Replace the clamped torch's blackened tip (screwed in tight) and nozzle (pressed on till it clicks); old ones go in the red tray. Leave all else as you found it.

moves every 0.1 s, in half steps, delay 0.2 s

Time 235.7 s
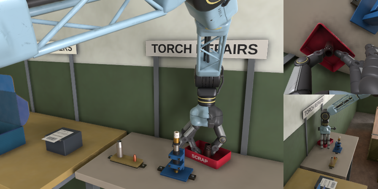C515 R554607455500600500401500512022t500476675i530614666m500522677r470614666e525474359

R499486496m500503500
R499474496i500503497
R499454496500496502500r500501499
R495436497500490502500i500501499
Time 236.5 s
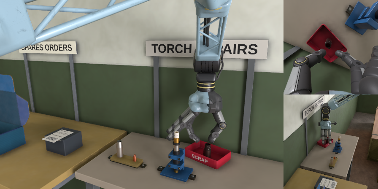C515 R549590454500600500400500501028t500473676i530625657m500525678r470623659e523461354

R412468481498476500500
R408478482498474502500e481474506
R406490483500474502500e484484510
R407500480500476502500e481486515
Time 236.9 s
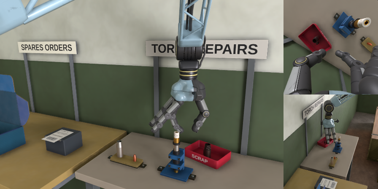C515 R532582451501600500401501483028t500473676i530625657m500525678r470623659e519450351

R403504481500476500500e478490521
R403508481498476500500
R405514481498476502500
R408518482500474502500
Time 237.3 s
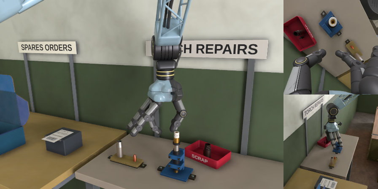C515 R512582448501600500406501466028t500473676i530625657m500525678r470623659e515444351

R414524485500474502500
R427526484500476500500
R446524488500476500500
R461522490500476502500
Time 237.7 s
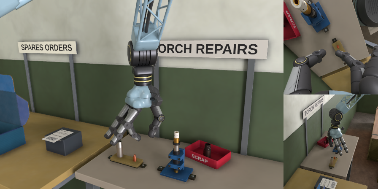C515 R495587444500600500413500450028t500473676i530625657m500525678r470623659e511442354

R478518495500480502500
R489514496500486500500
R495508497500492500500
hold
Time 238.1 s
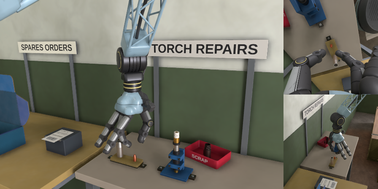C515 R489591444500600500422500438028t500473676i530625657m500525678r470623659e511444356

hold
hold
R499514496
R499530496
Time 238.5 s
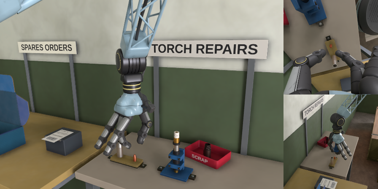C515 R489591444500600500422500437028t500473676i530625657m500525678r470623659e511444356

R499544496
R500546498t500501500m500499500r500502498
R500544498t500504500m500496500
R500536498
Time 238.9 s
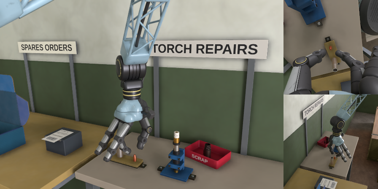C515 R489600443500600500422500437028t500473676i530625657m500525678r470623659e511448360

R500524498t500504500m500496500e503534524
R499514496t500504500m500496500
R501506496t500504500m500496500
Rt500504500m500496500
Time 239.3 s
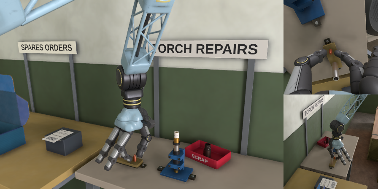C515 R489605443500600500422500437018t500478675i530625657m500520678r470622659e512452362

Rt500504500m500496500
R500500498t500504500m500496500
Rt500504500m500496500
Rt500504500m500496500
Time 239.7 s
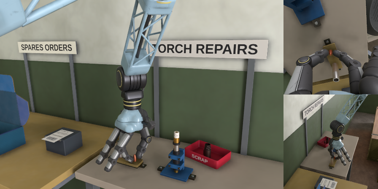C515 R489605443500600500422500437010t500482675i530625657m500516678r470622659e512452362

Rt500501500i500499501m500497499r500502498
R500494498t500504498i500495504m500491496r500499501
R500488498t500508496i500493506m500486493r500495504
R500476498i500493506m500487494r500492506
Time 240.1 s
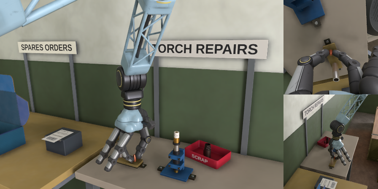C515 R489604444500600500422500437007t500483676i530622659m500514678r470621661e512452362

R501464496t500509497i500492506m500487495r500491507
R510448491i500492506r500492506
R524438486i500492506r500492505
R537432481i500492505
